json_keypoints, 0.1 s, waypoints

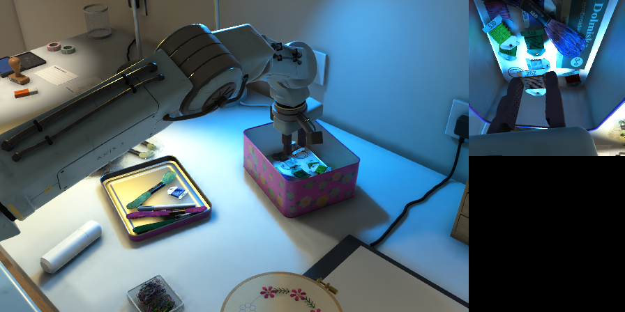R 766 54 71, 7 1 -100, -99 10 -7, 30. Camera 68 -512 684, 56 59 -58, 72 -70 -2
{"arm": {"points": [757.3, 52.5, 191.2, 791.0, 51.5, 73.3, 740.9, 56.5, 69.7]}}

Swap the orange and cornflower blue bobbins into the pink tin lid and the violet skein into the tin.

{"arm": {"points": [717.3, 66.3, 231.3, 758.6, 72.3, 117.1, 719.8, 70.7, 109.8]}}
